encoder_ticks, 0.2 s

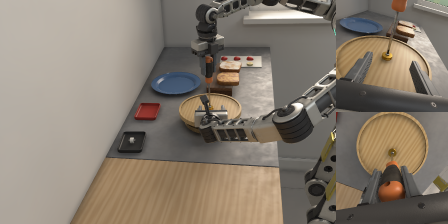R joints 111 -7 -118 49 -54 83 94, 532 34 1077, 0 1 -100, -73 -69 0, 33. L joints 62 46 -89 74 -8 51 -112, 511 108 957, 15 -97 -18, -99 -15 0, 70. Torso joints 462. Base. Camera 299 1350 1686, 25 -83 -50, -97 -25 -7
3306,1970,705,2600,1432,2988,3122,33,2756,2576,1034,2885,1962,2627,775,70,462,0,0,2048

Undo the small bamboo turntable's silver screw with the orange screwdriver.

3280,1974,743,2593,1386,3000,2795,23,2758,2575,1034,2883,1962,2629,776,70,462,0,0,2048
